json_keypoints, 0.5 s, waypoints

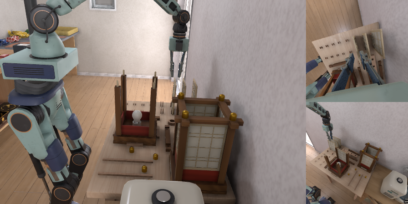R 590 225 220, -1 -1 -100, 100 -1 -1, 24. Base. Camera 473 -1001 601, 0 91 -41, 100 2 4
{"arm": {"points": [590.2, 226.1, 339.9, 567.6, 225.4, 220.0, 611.6, 225.2, 219.8]}, "base": [0.0, 0.0, 0.000]}

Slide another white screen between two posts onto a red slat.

{"arm": {"points": [590.4, 226.7, 297.6, 568.6, 227.2, 177.5, 612.6, 227.0, 177.6]}, "base": [-0.1, -0.1, 0.000]}
